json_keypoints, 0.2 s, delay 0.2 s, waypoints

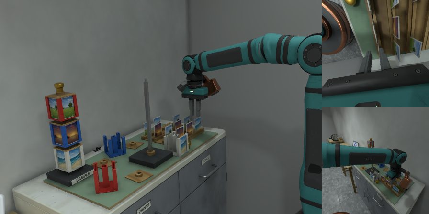R 511 -334 120, 0 1 -100, 93 -37 0, 20. Camera 312 1012 520, 25 -93 -26, -97 -24 -6
{"arm": {"points": [511.0, -335.1, 240.1, 492.5, -326.6, 120.2, 529.8, -341.6, 120.1]}}

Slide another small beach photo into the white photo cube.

{"arm": {"points": [505.6, -371.8, 232.1, 487.1, -363.0, 112.2, 524.5, -378.1, 112.1]}}
